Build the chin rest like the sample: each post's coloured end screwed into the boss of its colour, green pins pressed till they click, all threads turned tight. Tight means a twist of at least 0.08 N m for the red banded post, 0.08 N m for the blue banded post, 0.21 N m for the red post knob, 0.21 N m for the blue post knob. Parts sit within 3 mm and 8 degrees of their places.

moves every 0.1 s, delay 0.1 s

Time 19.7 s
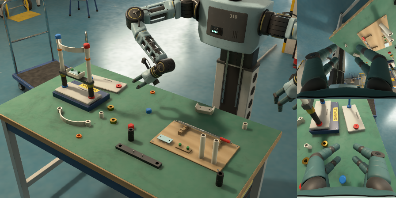C531 R492725657444568546564500577029t519477631i519523631m481523631r481477631e485651687 L631685544491592538403500477044t519530631i519470631m481470631r481530631e688636581

R563505446487499483500
R563505446487499483500
R562505445487499483500
R562505445487499483500
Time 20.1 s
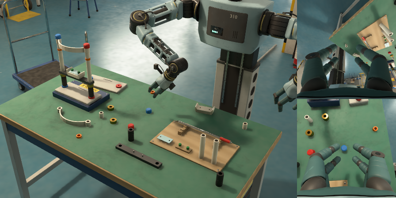C531 R512727638457583535562500578029t519477631i519523631m481523631r481477631e491651673 L631685544491592538403500477044t519530631i519470631m481470631r481530631e688636581

R562505445486499483500
R562506446486499483500
R562506446486498483500
R562506447487498483500
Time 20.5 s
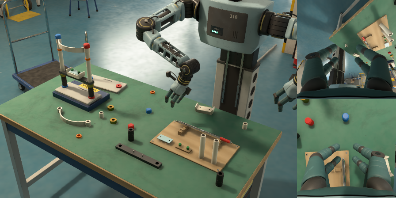C531 R532730619472594522561500579029t519477631i519523631m481523631r481477631e499656662 L631685544491592538403500477044t519530631i519470631m481470631r481530631e688636581

R561506447487498484500
R559506449488499484500
R554509453488499485500
R541516464491499488500
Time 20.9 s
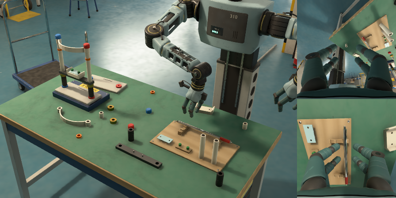C531 R552732601489599509560500580029t519477631i519523631m481523631r481477631e510661654 L631685544491592538403500477044t519530631i519470631m481470631r481530631e688636581

R526523477493500492500
R512519489
R505512496497500498500
R501504500
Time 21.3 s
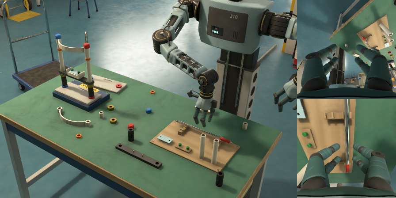C531 R563738591499600501560499580029t519477631i519523631m481523631r481477631e518665650 L632685544491592538403500477044t519530631i519470631m481470631r481530631e688636581

hold
hold
hold
hold
hold
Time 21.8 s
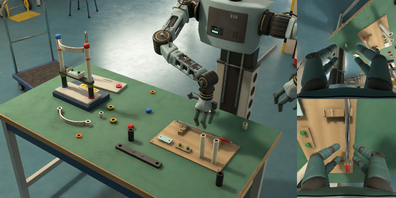C531 R563739591500600500559500581029t519477631i519523631m481523631r481477631e518666650 L631685544491592538403500477044t519530631i519470631m481470631r481530631e688636581

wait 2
R500512503t500502500i500497500m500497500r500502500
R500525505500499500500t500508498i500488497m500487497r500512497
R500534505t500503499i500496499m500496499r500504499
R500533504t500509497i500486495m500486495r500514495
R500523503t500498502i500503502m500504502r500497502
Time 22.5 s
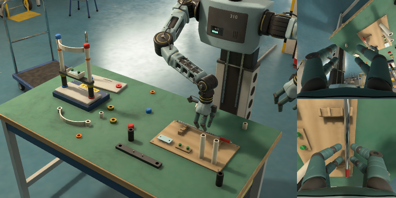C531 R564746592500600500559500581017t519482630i519516629m481516629r481483629e519669651 L631685544491592538403500477044t519530631i519470631m481470631r481530631e688636581

Rt500497502m500505502
Ri500508503m500508503
Ri500504501m500504501
hold
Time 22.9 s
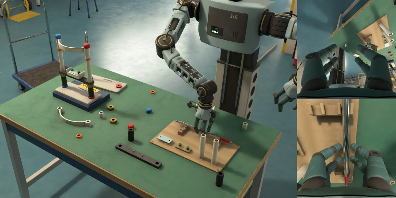C531 R564751592500600500558500581020t519481631i519518631m481518631r481482631e521672651 L631685544491592538403500477044t519530631i519470631m481470631r481530631e688636581

hold
Rt500506500i500495500m500495500r500505500
R500500500
Rt500506500i500495500m500495500r500505500
Rt500505500i500495500m500495500r500505500
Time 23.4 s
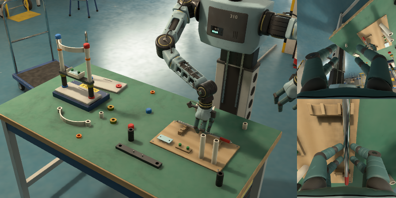C531 R564752592500600500559500581014t519486631i519516631m481516631r481485631e521672651 L631685544491592538403500477044t519530631i519470631m481470631r481530631e688636581

Rt500501500i500499500m500499500r500501500
Rt500507497i500490496m500490496r500510496
Rt500513494i500481491m500481491r500519491
R500497502500501500500t500514493i500479490m500480490r500520490
R500484502501503501500i500481491r500518491
R500470503502507502500
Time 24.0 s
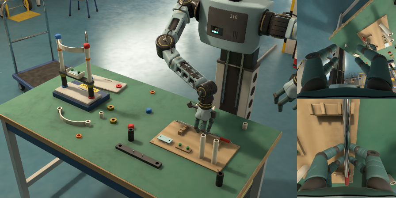C531 R564751592500600500559500581008t519488631i519513630m481513630r481488630e521672651 L631685544491592538403500477044t519530631i519470631m481470631r481530631e688636581

R499462505506519506500i500480490m500480490r500519490e501482491
R498463507510531510500t500513494i500479490r500520490e510483487
R498468508514540512500e519486485
R497474509516544511500t500514494i500478489m500479490e522492486
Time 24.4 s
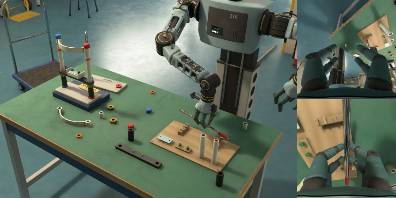C531 R563740593494600508576499565008t519489630i519513631m481513630r481488630e521667649 L631685545491592538403500477044t519530631i519470631m481470631r481530631e688636581

R497478509518546509500e524495488
R497480510519546507500e523497489
R496482510521546505500
R496482510521546502500
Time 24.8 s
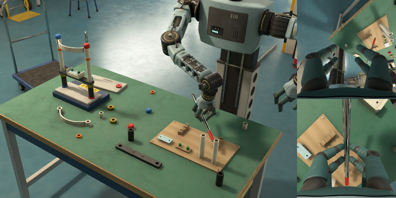C531 R562733596495595531598499519008t519489630i519513630m481513630r481488630e527665645 L631685544491592538403500477044t519530631i519470631m481470631r481530631e688636581

R495483510521546499500
R494483511520546496500
R493483512519546494500
R493484512518545492500
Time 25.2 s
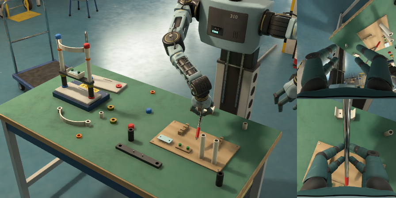C531 R561727600518585550594499466008t519489630i519513630m481513630r481488630e530666645 L632685544491592538403500477044t519530631i519470631m481470631r481530631e688636581

R493484513517545489500e466515523
R492485514516545486500e458519533
R492485515514546484500e453524545
R492486516512546483500e454528556
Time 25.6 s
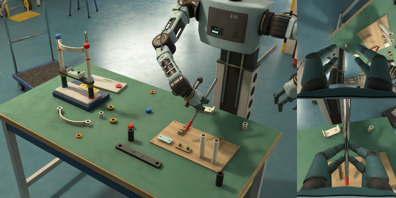C531 R560722603554571545565500424008t519489630i519513630m481513630r481488630e519671652 L631685544491592538403500477044t519530631i519470631m481470631r481530631e688636581

R492486517509546481500e457529567
R492487518507546480500
R493488519504546479500
R494489520502546479500
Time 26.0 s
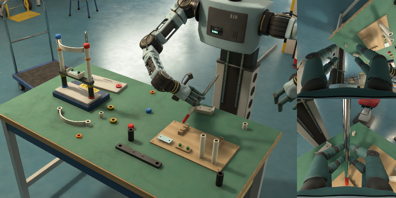C531 R558718608584553515517500402008t519489630i519513630m481513630r481488630e505680672 L631685544491592538403500477044t519530631i519470631m481470631r481530631e688636581

R494489521498546479500
R494490522496546479500
R495491522493546480500
R496492522490546481500e514499590
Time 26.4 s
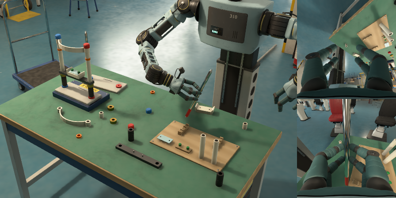C531 R557714613589532467466500406008t519489630i519513630m481513630r481488630e500686702 L631685545491592538403500477044t519530631i519470631m481470631r481530631e688636581

R497492522488546483500
R497493522487545485500
R497495519488539489500
R497498516490532492500
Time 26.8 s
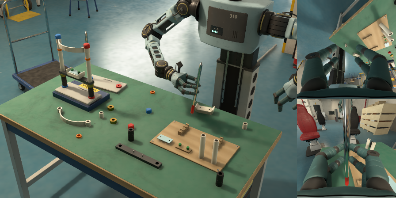C531 R555711618565509425424500435008t519489630i519513630m481513630r481488630e507687731 L631685545491592538403500477044t519530631i519470631m481470631r481530631e688636581

R498500510493521496500
R498500506
hold
hold
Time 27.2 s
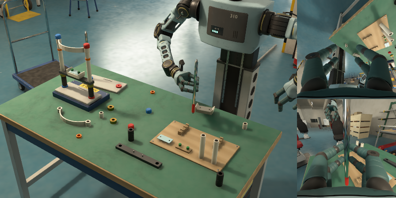C531 R554710621546500411411500454008t519489630i519513630m481513630r481488630e523690743 L632685545491592538403500477044t519530631i519470631m481470631r481530631e688636581

hold
hold
hold
hold
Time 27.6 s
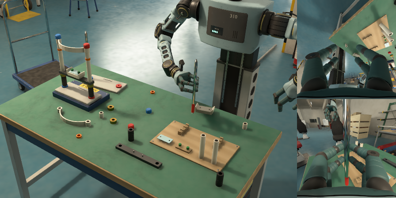C531 R554710621546500411411500454008t519489630i519513630m481513630r481488630e524690744 L631685545491592538403500477044t519530631i519470631m481470631r481530631e688636581

R501500501
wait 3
B501498498
B502491493
B504480486
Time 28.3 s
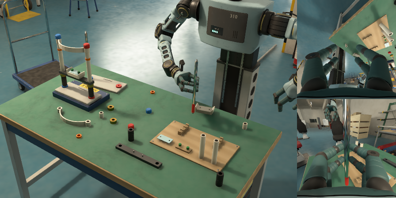C531 R554710621546500411411500454008t519489630i519513630m481513630r481488630e524691744 L631685544491592538403500477044t519530631i519470631m481470631r481530631e687636581

B506469479
B508460472
B510452466
R500499502 B511445461
